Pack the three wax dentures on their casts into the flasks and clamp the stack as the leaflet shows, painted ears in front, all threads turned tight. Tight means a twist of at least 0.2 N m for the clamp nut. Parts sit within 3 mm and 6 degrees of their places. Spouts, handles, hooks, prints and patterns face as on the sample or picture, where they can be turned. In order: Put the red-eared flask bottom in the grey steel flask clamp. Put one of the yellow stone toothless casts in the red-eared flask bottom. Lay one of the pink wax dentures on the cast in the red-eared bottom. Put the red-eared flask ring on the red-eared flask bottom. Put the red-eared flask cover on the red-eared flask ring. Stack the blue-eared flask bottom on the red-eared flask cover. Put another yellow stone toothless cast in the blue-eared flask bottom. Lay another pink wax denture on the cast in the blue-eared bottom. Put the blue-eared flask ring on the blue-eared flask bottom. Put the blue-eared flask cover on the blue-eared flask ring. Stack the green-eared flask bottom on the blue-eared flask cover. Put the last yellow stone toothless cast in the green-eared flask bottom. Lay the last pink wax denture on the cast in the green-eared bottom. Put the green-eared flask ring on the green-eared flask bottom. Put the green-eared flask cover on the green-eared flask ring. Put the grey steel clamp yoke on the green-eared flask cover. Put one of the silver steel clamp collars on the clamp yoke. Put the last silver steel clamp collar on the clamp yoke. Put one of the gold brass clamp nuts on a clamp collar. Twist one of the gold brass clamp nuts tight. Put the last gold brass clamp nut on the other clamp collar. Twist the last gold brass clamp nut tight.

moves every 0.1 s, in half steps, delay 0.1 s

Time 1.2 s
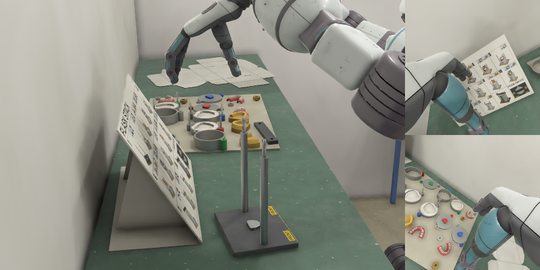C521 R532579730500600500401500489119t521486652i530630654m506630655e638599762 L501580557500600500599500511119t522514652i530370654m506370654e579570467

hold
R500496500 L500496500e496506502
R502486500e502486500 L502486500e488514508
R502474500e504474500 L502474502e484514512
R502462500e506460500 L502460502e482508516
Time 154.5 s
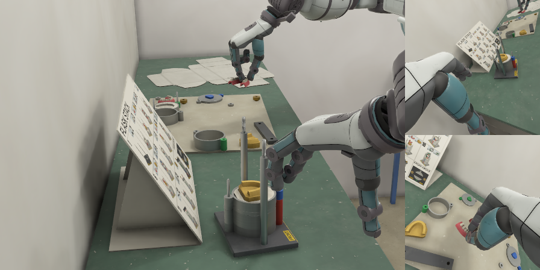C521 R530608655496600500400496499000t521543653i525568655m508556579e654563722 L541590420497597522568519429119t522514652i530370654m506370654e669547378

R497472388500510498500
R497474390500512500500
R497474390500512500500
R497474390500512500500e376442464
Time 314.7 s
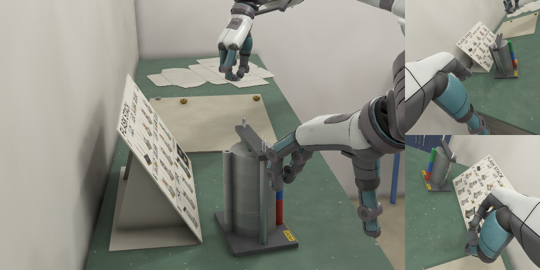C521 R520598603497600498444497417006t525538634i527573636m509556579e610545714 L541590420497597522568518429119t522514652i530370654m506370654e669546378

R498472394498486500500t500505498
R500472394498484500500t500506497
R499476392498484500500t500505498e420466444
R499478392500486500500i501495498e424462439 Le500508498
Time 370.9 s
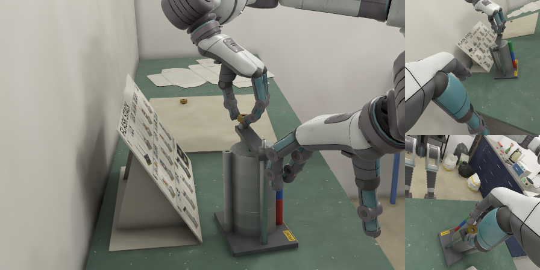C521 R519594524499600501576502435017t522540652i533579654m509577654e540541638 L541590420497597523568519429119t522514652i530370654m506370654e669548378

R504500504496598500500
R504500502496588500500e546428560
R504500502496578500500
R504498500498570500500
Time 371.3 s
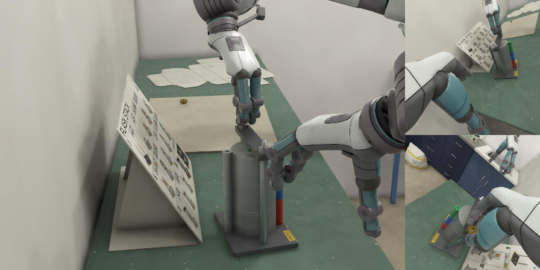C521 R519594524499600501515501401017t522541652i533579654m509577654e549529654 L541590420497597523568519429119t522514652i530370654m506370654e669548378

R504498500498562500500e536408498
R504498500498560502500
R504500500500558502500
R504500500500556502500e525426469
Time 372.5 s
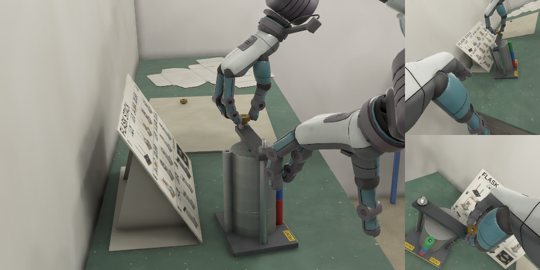C521 R520594524501600499402501482017t522541653i533579654m509577654e552506640 L541590420497597522568518429119t522514652i530370654m506370654e669548378

R498500496504606500500
R498500496504606500500e486488379
R498500496504608500500e495484388
R498500498504608500500e500488396
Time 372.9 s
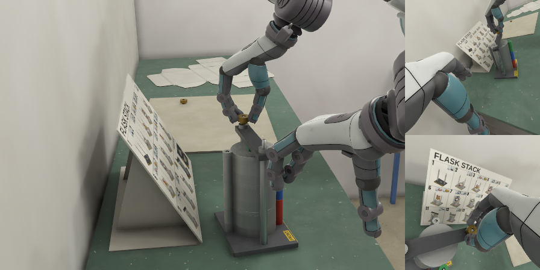C521 R520594523501600498417502556017t522540653i533579654m509577654e549501616 L542590420497597522568518429119t522514652i530370654m506370654e669548378

R498498498504596500500
R496498498504576500500
R498500500502548500500
R498500500502522500500
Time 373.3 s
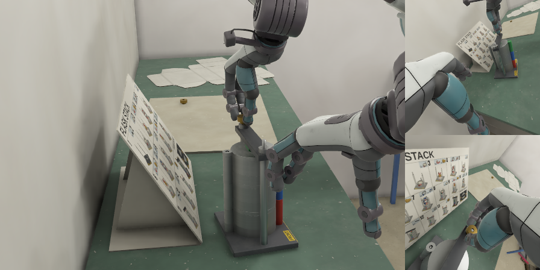C521 R519594523500600499471501596017t522541653i533579654m509577654e548501601 L541590420497597522568519429119t522514652i530370654m506370654e669548378

hold
hold
hold
hold
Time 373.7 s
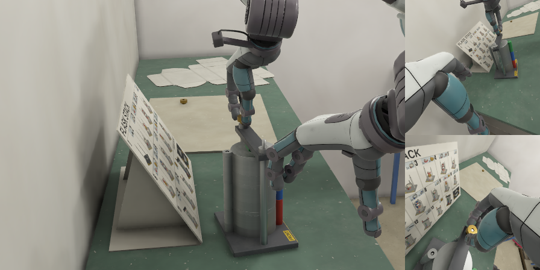C521 R519594523500600499480501598017t522541653i533579654m509577654e548502599 L542590420497597522568519429119t522514652i530370654m506370654e669548378

R500498500500498500500t501510497i499495499m500494498
Rt500504499i500498499m500498499
R498500500500498500500t500499500i500501500m500501500
R498500500500496500500
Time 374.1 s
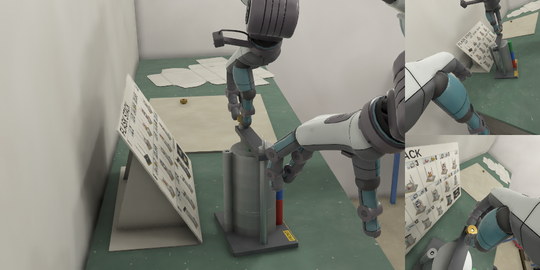C521 R519594523501600499479501598018t522540653i533579654m509577655e548502599 L541590420497597523568519429119t522514652i530370654m506370654e669548378

R500500500500480500500i500501500m500501500e505490508
R502500500500458500500t500499500i500501500m500501500
R502500500500428500500t500497500i500503500m500503500
R502500502500406500500t500494500i500504500m500506499e511484567
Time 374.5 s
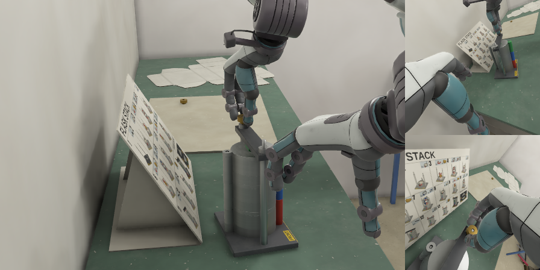C521 R519594523501600500459500591022t522538653i533581654m509580655e548501601 L541590420497597523568519429119t522514652i530370654m506370654e669548378

R502500504498396500500m500506499
R504498504498394500500m500503499e514494599
R502500504498394500500t500498500m500500501
R502500504498394500500m500499501e514520623
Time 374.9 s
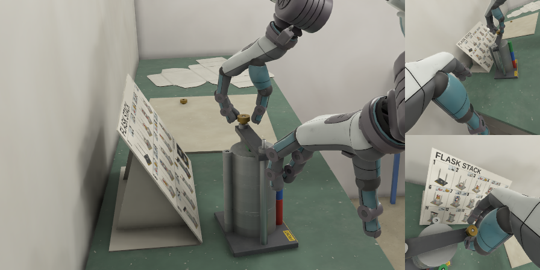C521 R520593523501600501407500537032t521533653i533584654m509585654e550499617 L541590420497597523568519429119t522514652i530370654m506370654e669548378

R502502504498392500500e516532627
R500500504496394500500
R498500504496406498500e517546607
R498500504496416498500e522524578
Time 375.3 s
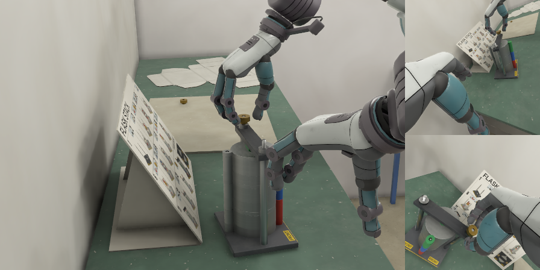C521 R520594524499600502407500462032t521532653i533584654m509585655e553505641 L541590420497597523568519429119t522514652i530370654m506370654e669548378

R498498502498424498500
R498498500498432498500
R496502500498436496500e500540536
R496502502498438496500
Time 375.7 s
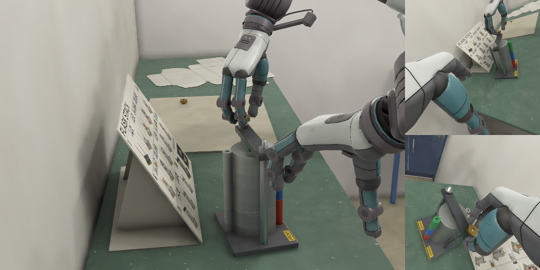C521 R520594524498600502440500420032t521532653i533584654m509585655e556510654 L542590420497597523568519429119t522514652i530370654m506370654e669548378

R496500502498440498500e490546517
R496500500498442498500e485550512
R498500498498442498500
R498502498500440496500
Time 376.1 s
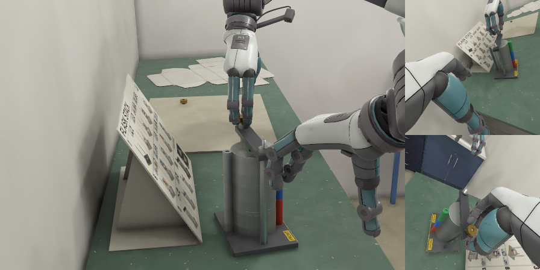C521 R519593525497600500481500402032t521532653i533584654m509585655e554519658 L541590420497597522568519429119t522514652i530370654m506370654e669548378

R496502500500432496500e464576481
R496502500500424498500
R498502498502414498500
R498500496502404498500e456554422
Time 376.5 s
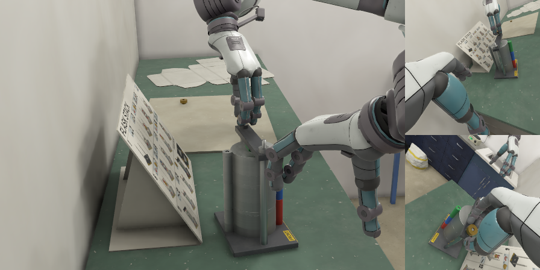C521 R519594525498600499532500405032t521532653i533584654m509585655e548535655 L541590420497597522568519429119t522514652i530370654m506370654e669548378

R497500494502396498500
R497498494504394498500e461524393
R500502496504392500500e464512383
R500498496504392500500
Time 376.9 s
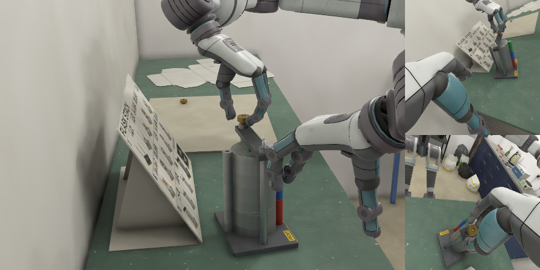C521 R518594525499600498588500453032t521532653i533584654m509585655e539545637 L541590420497597522568518429119t522514652i530370654m506370654e669548378

R502500496504404500500e480500397
R500498496504426500500e491482425
R500498498504452502500e497472452
R502500500504478502500
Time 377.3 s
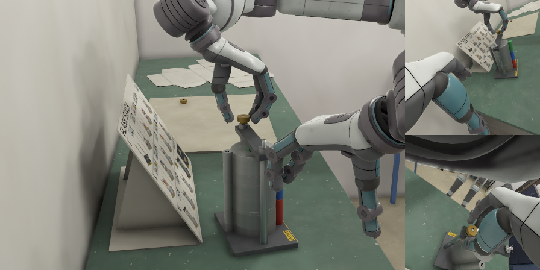C521 R518594524500600497599500514032t521532653i533584654m509585655e535545618 L541590420497597522568519429119t522514652i530370654m506370654e669548378

hold
hold
hold
R500500498502502500500t500502501i500498501m500496500
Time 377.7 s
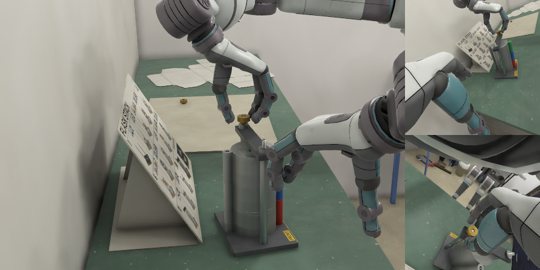C521 R518594524499600498598501519032t521532653i533584654m509585655e535543615 L541590420497597522568519429119t522514652i530370654m506370654e669548378

Rt500504501i500497501m500494500
R500500500500502500500t500504500i500496500m500494499
Rt500506500i500494500m500494500
Rt500505500i500494500m500499500
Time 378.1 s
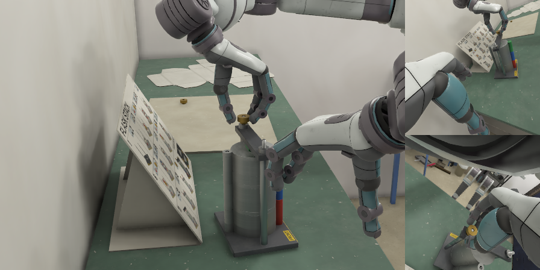C521 R518594524500600499598501518024t521535653i533581655m509579655e535543615 L541590420497597523568519429119t522514652i530370654m506370654e669548378

Rt500505500i500494500
Rt500503499i500497499m500497499
Rt501508497i499495498m500493498
Rt501512496i499493497m500491497
R498500500500504500500t501513496
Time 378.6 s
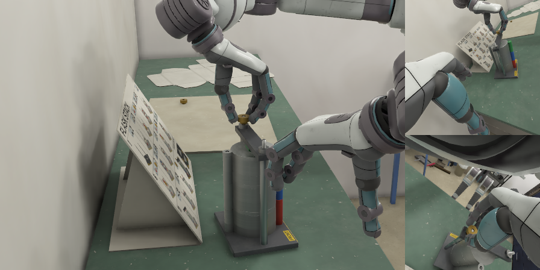C521 R519594524500600499598501518018t522539653i534577655m509578655e535543615 L541590420497597523568519429119t522514652i530370654m506370654e669548378

R498500500500520500500t501515496i499492498m499491497
R498500502500544500500t502516495m499490496e504500536
R498500502500572500500i498491497e510496565
R500500504498596500500e517492591
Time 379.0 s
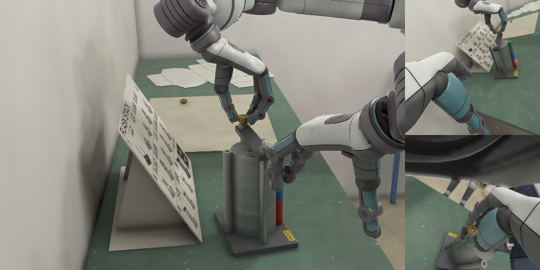C521 R518594524499600500600501496016t522541653i534577655m509577655e536543619 L541590420497597523568519429119t522514652i530370654m506370654e669548378

R500498504498606500500
R500498504498608500500e533486611
R502498504496610500500e541472611
R502498504496608500500e548452604
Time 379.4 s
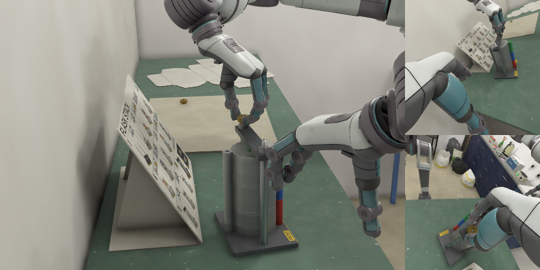C521 R519594524499600501570502429016t523541653i534577654m509576654e540541638 L541590420497597523568519429119t522514652i530370654m506370654e669548378

R502498504496598500500
R502498502496588500500t499515496m500491497e544432556
R502498502496580500500
R502498502496570500500e540410516
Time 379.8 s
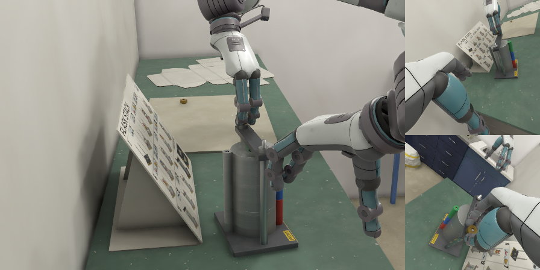C521 R519594524499600501508501400016t523540653i534577654m509576655e549529654 L541590420497597523568519429119t522514652i530370654m506370654e669548378

R502498500498564500500
R502498500498560500500
R502498500498558500500
R502498502500558502500e527424471
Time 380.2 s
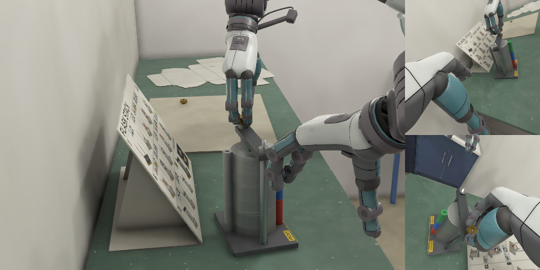C521 R519594524500600500463500407016t522540653i534576654m509577655e557510655 L541590420497597523568519429119t522514652i530370654m506370654e669548378

R502498500500558502500e510466481
R502500500500558502500e489512491
R502500500500568500500e469548491
R502500500500580500500e461548474
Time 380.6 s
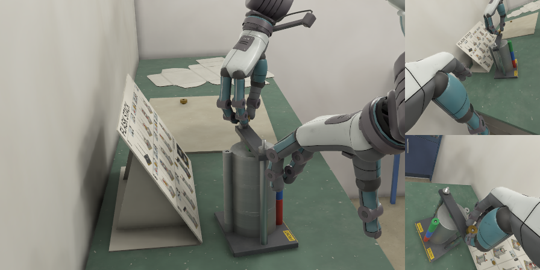C521 R520594524499600501428500431016t522541653i534576654m509577655e559503651 L542590420497597523568519429119t522514652i530370654m506370654e669548378

R502500498500590500500
R502500496502600502500e475474406
R502498496502606502500e481458383
R500498496502608502500e484462375
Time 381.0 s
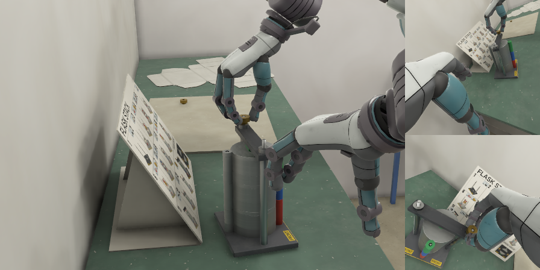C521 R520594524501600499400500491016t522541653i534577654m509577655e552506640 L541590420497597522568518429119t522514652i530370654m506370654e669548378

R500500498502608500500
R500500498504608500500e486488381
R500500498504608500500e495484386
R498500498504608500500e500488398
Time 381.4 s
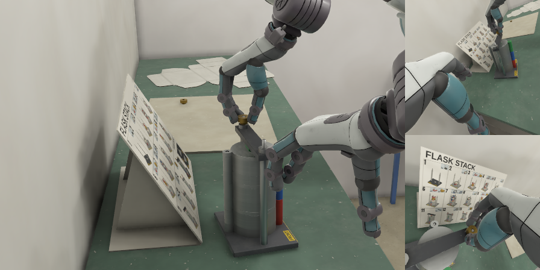C521 R520594523501600499423501564016t522540653i534576654m509577655e549501616 L541590420497597522568518429119t522514652i530370654m506370654e669548378

R498498498504596500500
R498498498502574500500
R500498500502548500500
R500500500502522500500
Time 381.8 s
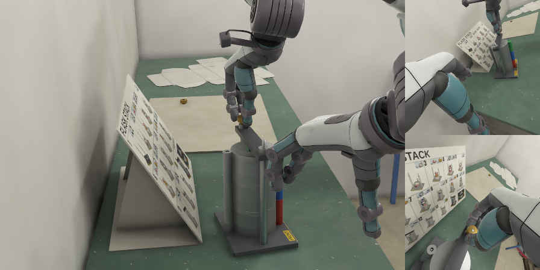C521 R519594523500600499475501597016t521540653i534576654m509577655e548502601 L541590420497597522568519429119t522514652i530370654m506370654e669548378

hold
hold
Rt500508498i499496499m500495498
R500498500500498500500t500499500i500499500m500499500
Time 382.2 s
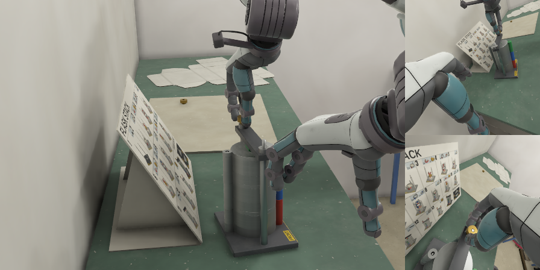C521 R519594523500600500480500598016t521540653i534576654m509577655e547503599 L542590420497597522568519429119t522514652i530370654m506370654e669548378

Ri500501500m500501500
R500500500500496500500
R502500500500480500500t500500499i500501500m500501500e505490508
R502500500500458500500t500499500i500501500m500501500
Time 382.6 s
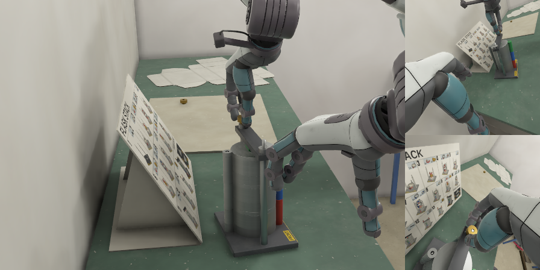C521 R519594523500600500477500597019t521538653i534578654m509578655e547502599 L541590420497597523568519429119t522514652i530370654m506370654e669548378

R502500500500428500500t500495500i500505500m500505500e508484541
R502500502500406500500t500493500i499507500m500508499
R502498504498396500500t500495500e513488587
R502500504498394500500i500502500m500502499
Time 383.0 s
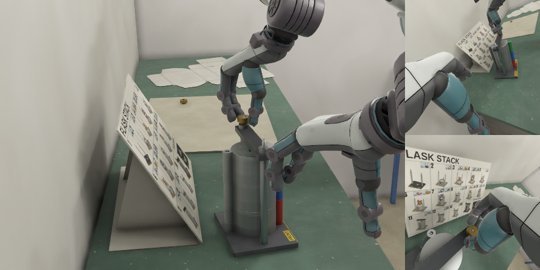C521 R520594523501600501429500570031t521533653i534584655m509585655e549500607 L541590420497597523568519429119t522514652i530370654m506370654e669548378

R502500504498394500500m500499500e513508613
R502500504498394500500m500498500
R502500504498392500500e516532627
R502502504498394498500
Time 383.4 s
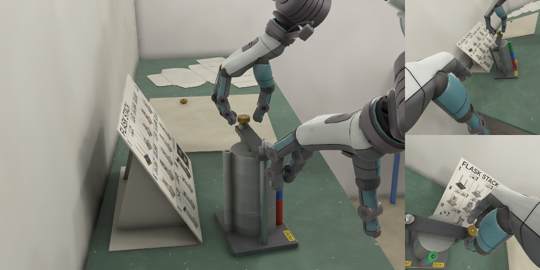C521 R520594523500600502400500500033t521532653i534585655m509585654e551501629 L541590420497597523568519429119t522514652i530370654m506370654e669548378

R500498504496404498500e518544605
R496500504496416498500e522524580
R496500502496424498500
R498498500498430498500e508528545
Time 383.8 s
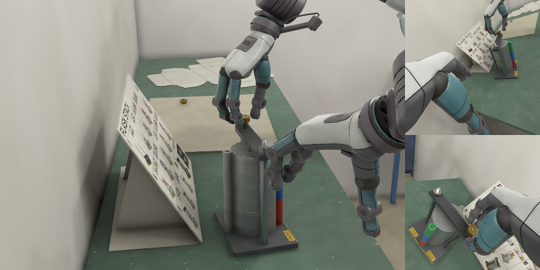C521 R520594524499600502423500437033t521532653i534585655m509584654e555507649 L541590420497597523568519429119t522514652i530370654m506370654e669548378

R498500502498436498500
R496500502498440498500
R496502502498440496500e490546517
R496502500498440498500
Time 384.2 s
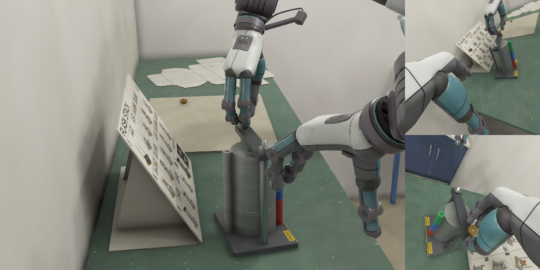C521 R520594525498600501460500408033t521532653i534585655m509584654e556515657 L542590420497597523568519429119t522514652i530370654m506370654e669548378

R496498498498442498500e478564502
R496502500500440498500
R496500498500432498500
R498502498502424496500e462576464
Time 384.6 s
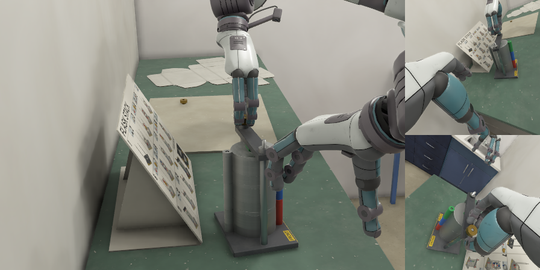C521 R519594525497600500504500400033t521532653i534585655m509584654e552527658 L542590420497597522568519429119t522514652i530370654m506370654e669548378

R498502498502416496500e460562444
R498500498502404498500
R498502496502396498500e456540404
R497502494502392498500
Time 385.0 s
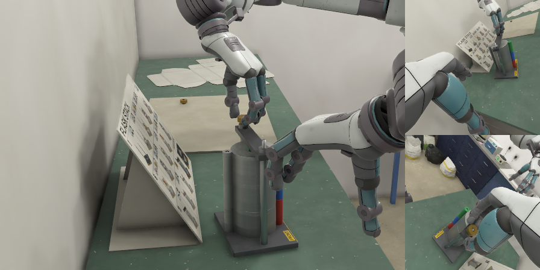C521 R519594525498600499563500423033t521532653i534585655m509584654e544542648 L541590420497597522568518429119t522514652i530370654m506370654e669548378

R499498494504392498500e464516383
R500500496504392500500e473502386
R500498496504404500500
R502498496504426500500e491484425
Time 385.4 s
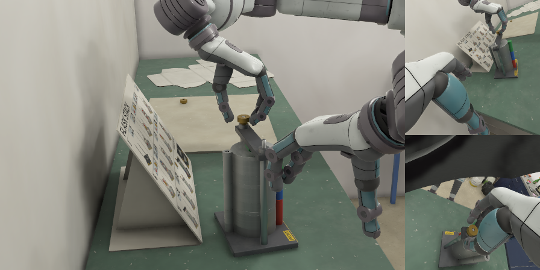C521 R518594524499600497599501490033t521532653i534585655m509584654e537546626 L541590420497597522568518429119t522514652i530370654m506370654e669548378

R502500498504454500500
R500498500504480502500e500478476
hold
hold
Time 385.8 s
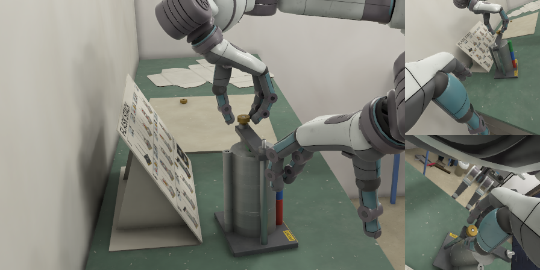C521 R518594524500600498598500518033t521532653i534585655m509584654e535544616 L542590420497597523568519429119t522514652i530370654m506370654e669548378

R500498500
Rt500503500i500497500m500497500
Rt500505500i500495500m500495500
R500500500500502500500i500495500m500495500
Rt500504500i500495500m500495500
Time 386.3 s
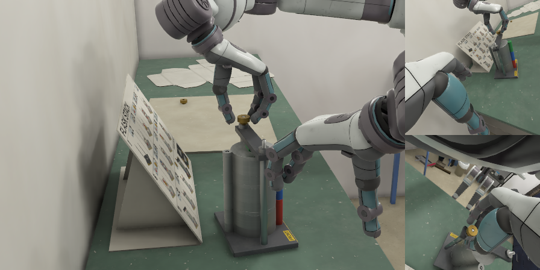C521 R518594524500600499598501518027t521534653i534582655m509582654e535543615 L541590420497597523568519429119t522514652i530370654m506370654e669548378

Rt500504500i500495500m500495500
Ri500498500m500500499
Rt500499500m500499500
Rt501505499i499496499m500496499
